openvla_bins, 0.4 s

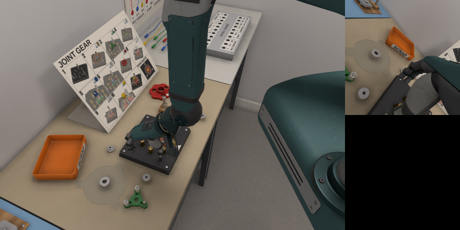R -79 108 785, 1 64 77, -95 -23 20, 68, tips 15 5 125, 24 88 125, 6 88 125. Base. Camera 733, 1 -70 -72

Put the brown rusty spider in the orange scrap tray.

143 96 169 134 143 138 180 128 128 128 128 128 128 128 128 128 128 128 128
